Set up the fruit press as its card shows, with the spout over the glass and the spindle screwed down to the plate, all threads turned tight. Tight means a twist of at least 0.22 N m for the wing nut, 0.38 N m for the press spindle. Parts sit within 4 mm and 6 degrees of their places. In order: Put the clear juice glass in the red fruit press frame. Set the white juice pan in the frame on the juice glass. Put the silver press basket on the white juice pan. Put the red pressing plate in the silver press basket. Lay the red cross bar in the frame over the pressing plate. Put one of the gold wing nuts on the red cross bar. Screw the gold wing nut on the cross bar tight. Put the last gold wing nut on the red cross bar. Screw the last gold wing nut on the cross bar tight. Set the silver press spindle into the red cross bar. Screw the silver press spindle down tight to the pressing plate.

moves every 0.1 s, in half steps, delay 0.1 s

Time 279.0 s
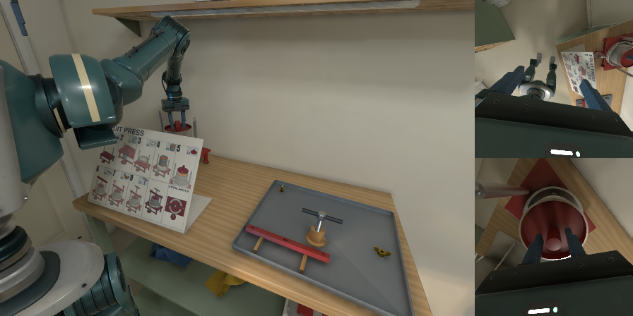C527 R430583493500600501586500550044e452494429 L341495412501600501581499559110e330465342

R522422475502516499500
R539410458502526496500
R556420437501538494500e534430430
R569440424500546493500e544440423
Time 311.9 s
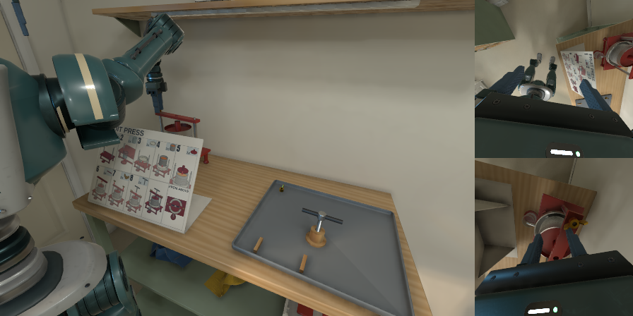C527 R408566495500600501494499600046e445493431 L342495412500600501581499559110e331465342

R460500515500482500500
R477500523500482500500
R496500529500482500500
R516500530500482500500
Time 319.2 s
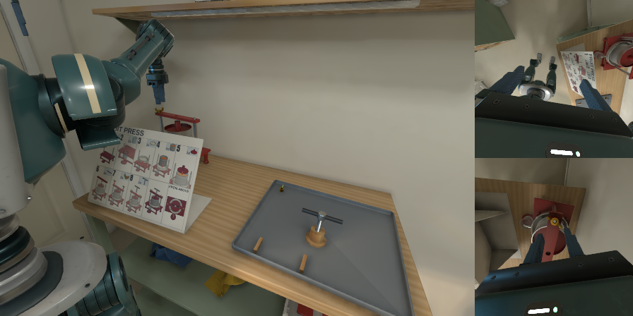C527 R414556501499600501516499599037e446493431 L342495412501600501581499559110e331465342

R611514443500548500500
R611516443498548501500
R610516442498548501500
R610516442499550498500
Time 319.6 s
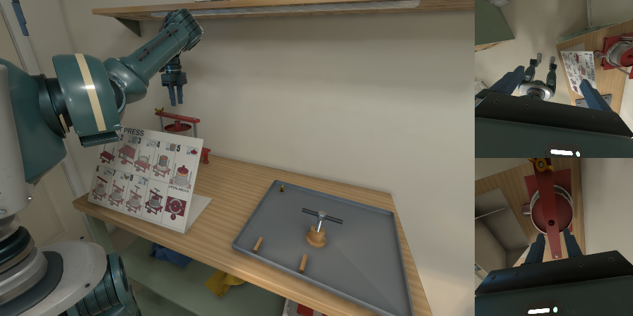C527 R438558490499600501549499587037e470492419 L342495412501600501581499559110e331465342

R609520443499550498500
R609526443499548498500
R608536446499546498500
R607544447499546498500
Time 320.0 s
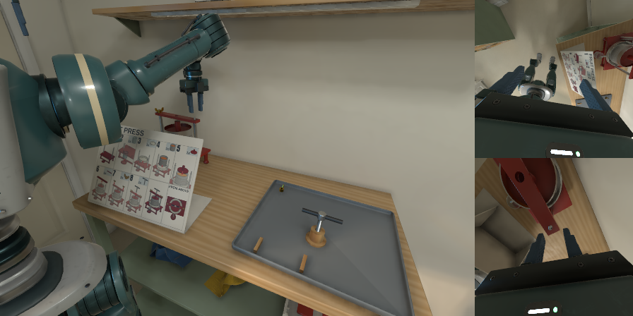C527 R461563478500600501577499564037e486495405 L342495412501600501581499559110e331465342

R603552449499544498500
R600560449500544500500
R599564450500542500500
R597564451499542498500
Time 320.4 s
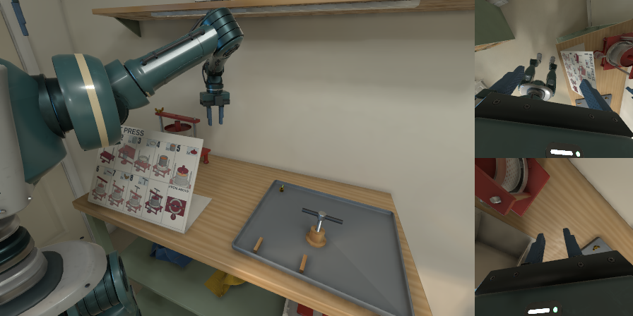C527 R483575467499600502593500536037e490493396 L342495412501600501581499559110e331465342

R597562451499542498500
R597564451499542498500
R597564451499542498500
R594564450500542500500
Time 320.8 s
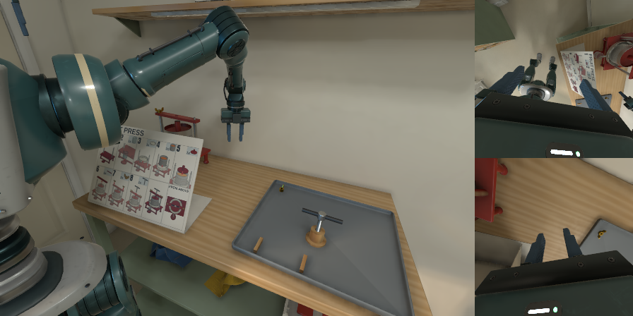C527 R504588457500600501600500506037e493495393 L342495412501600501581499559110e331465342

R594564450500542500500
R595564452500542500500
R595564452499542498500
R594564450501540497500
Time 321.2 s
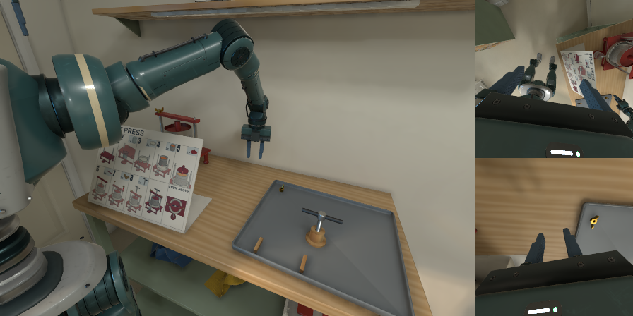C527 R524602446499600502597501474037e496504393 L342495412501600501581499559110e331465342

R592562450501540497500
R587558453500538500500
R568546465500530500500
R547530477499520498500
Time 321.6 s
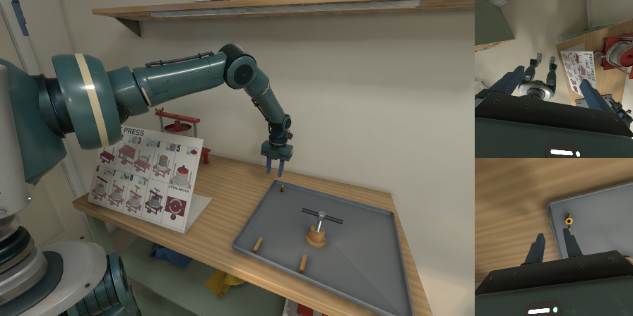C527 R543615436500600502585501448037e498516396 L342495412501600501581499559110e331465342

R524514486499510498500
hold
hold
hold
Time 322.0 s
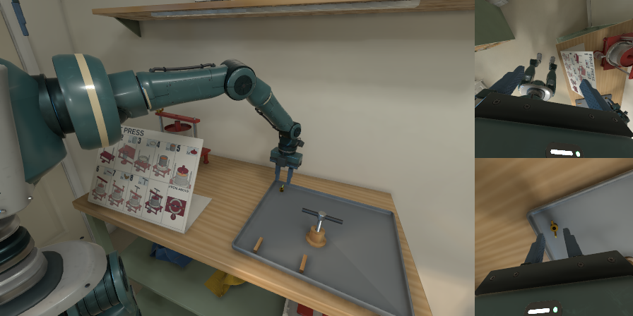C527 R547618434500600502582501442037e498519397 L342495412501600501581499559110e331465342

hold
hold
R500518500
R502534499
R500540500
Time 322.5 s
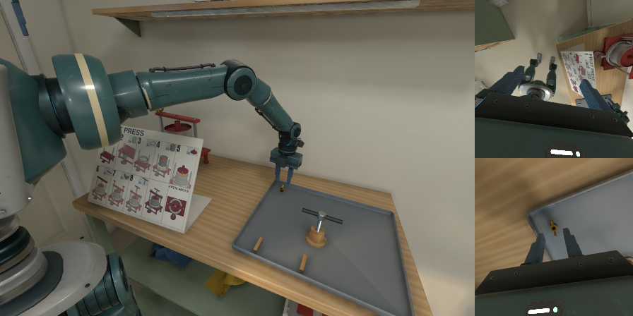C527 R547620433500600502582501442037e497522399 L342495412501600501581499559110e331465342

R500536500
R499530498
R500524500
hold
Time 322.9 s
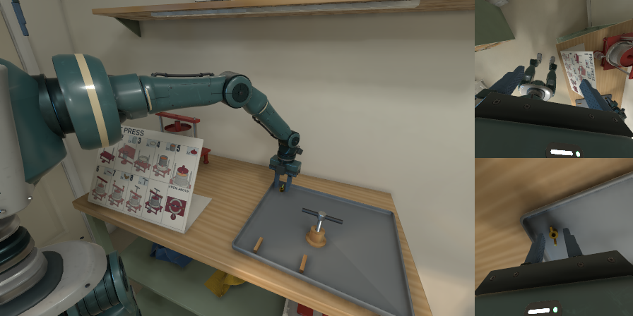C527 R547627433500600502582501442037e495528403 L342495412501600501581499559110e331465342

R501506502
hold
R499500498500500500463
hold
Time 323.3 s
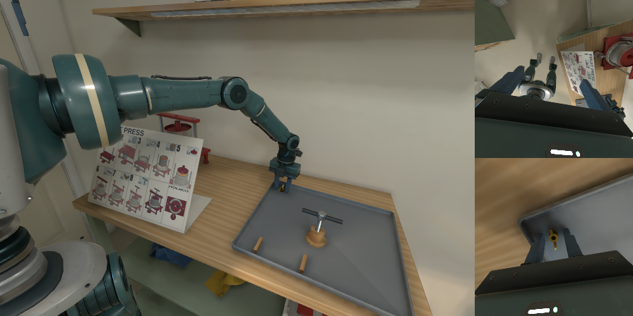C527 R547629434500600502582501442036e494528405 L342495412501600501581499559110e331465342

hold
hold
hold
hold
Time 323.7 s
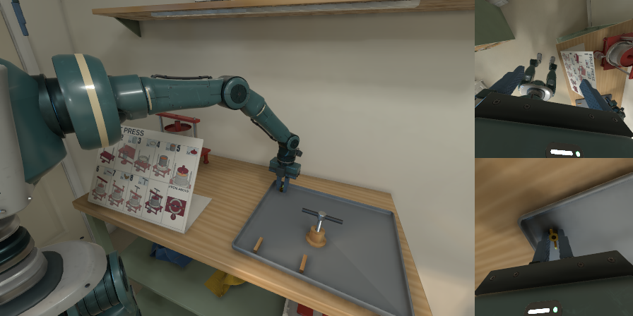C527 R547628433500600502582501442017e495528404 L342495412501600501581499559110e331465342

R500492500
R500478500
R502466499
R500464500
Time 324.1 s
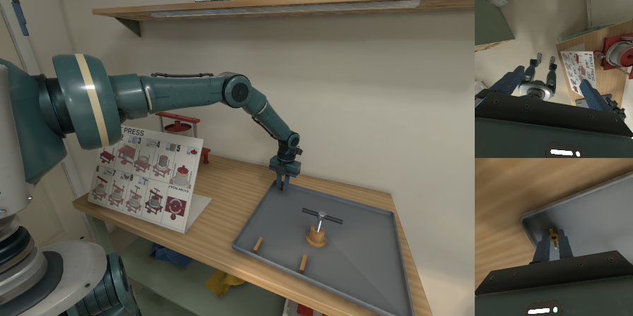C527 R548624433500600502582501442017e496524401 L342495412501600501581499559110e331465342

R500474500
R500488500
hold
hold
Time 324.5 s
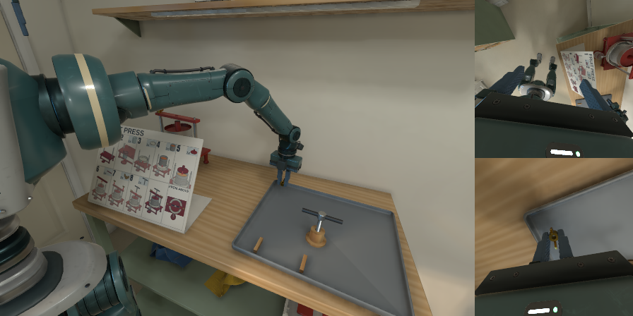C527 R548621433500600502582501442017e497521399 L342495412501600501581499559110e331465342

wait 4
R501498502
hold
hold
hold
R481488508500494500500
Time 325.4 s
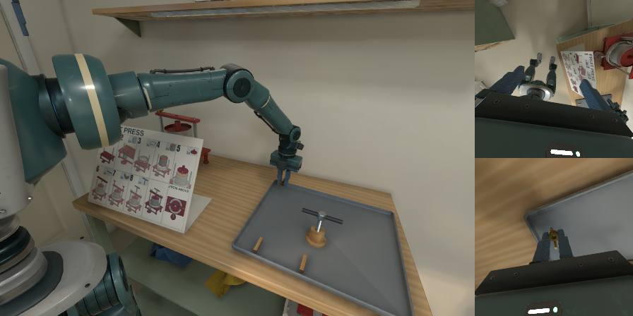C527 R548621434500600502582501442017e497521399 L342495412501600501581499559110e331465342

R461474517500488500500
R440456529500480500500
R424446537498474501500
R414440544498470501500
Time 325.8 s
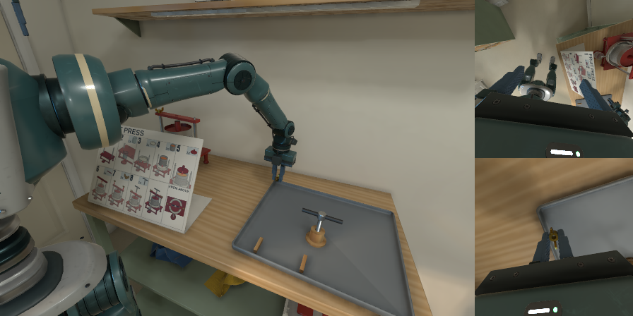C527 R538614438501600502588500452017e497510396 L342495412500600501581499559110e331465342

R411438546500468500500
R411436546501468502500e479440497
R411438546501468502500e478448500
R409438545501470502500
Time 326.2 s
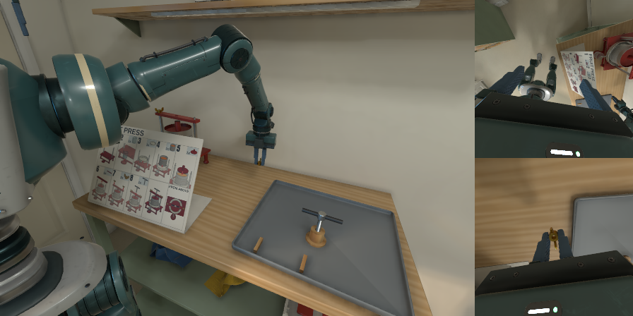C527 R519601448501600501596499474017e493497395 L342495412500600501581499559110e331465342

R409438545501470502500
R412438545498470501500
R412440545498468501500
R412438545500468500500
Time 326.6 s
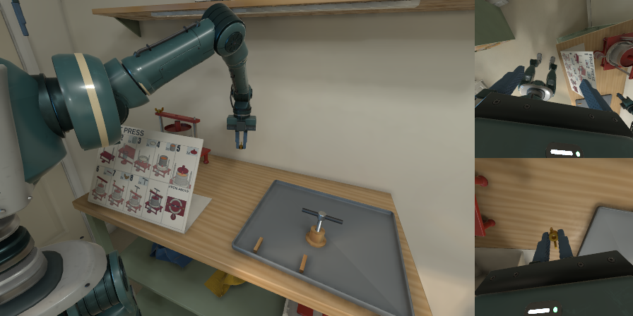C527 R500587458501600501600499496017e489490396 L342495412500600501581499559110e331465342

R411438544501470502500
R413438542501470502500
R413438542500470500500
R412438545500470500500
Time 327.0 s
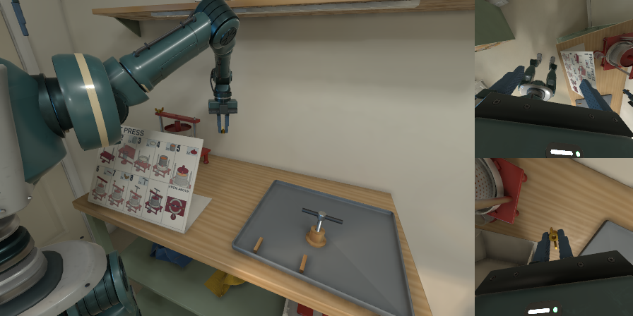C527 R481574467501600501598499519017e485487399 L342495412500600501581499559110e331465342

R412442545499470503500
R412450545499468503500
R416464540501470502500e468500541
R432484532500476500500
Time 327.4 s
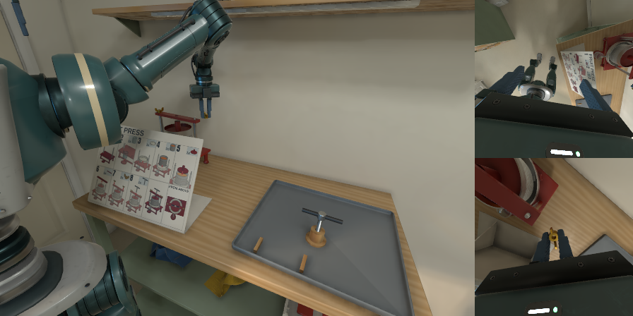C527 R462563476500600500591500541017e479488407 L342495412500600501581499559110e331465342

R453498523500484500500
R476506514501492502500
hold
R500500500
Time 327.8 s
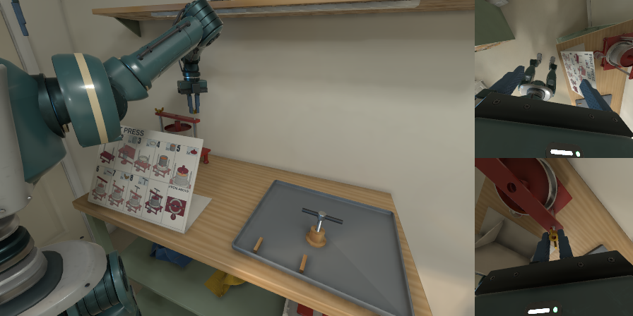C527 R453563480500600501586500551017e476488411 L342495412500600501581499559110e331465342

hold
R500500500
R500508500
R499516498
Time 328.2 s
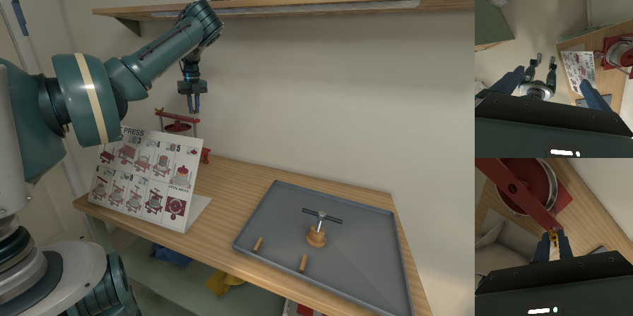C527 R453563480500600501586500550017e477489411 L342495412501600501581499559110e331465342

R499520498
R500518500
R500516500
R500514500
